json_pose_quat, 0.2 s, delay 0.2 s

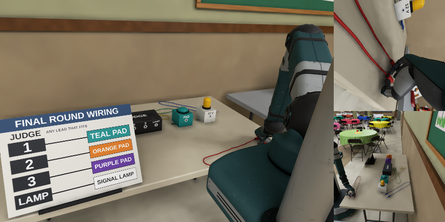R 469 -395 0, -7 -53 -84, 99 -12 0, 8, tips 17 30 106, 18 64 108, 6 43 74. Base. Camera -181 433 583, 84 -35 -41, -37 -93 4
{"arm": {"position": [0.469, -0.395, 0.000], "rotation": [0.185, 0.720, 0.635, -0.209], "gripper": 0.008, "thumb": [0.017, 0.030, 0.106], "index": [0.018, 0.064, 0.108], "middle": [0.006, 0.043, 0.074]}, "base": [0.000, 0.000, 0.000]}

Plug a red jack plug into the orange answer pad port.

{"arm": {"rotation": [0.185, 0.720, 0.635, -0.211], "gripper": 0.002, "thumb": [0.017, 0.033, 0.106], "index": [0.018, 0.057, 0.108], "middle": [0.006, 0.043, 0.075]}}
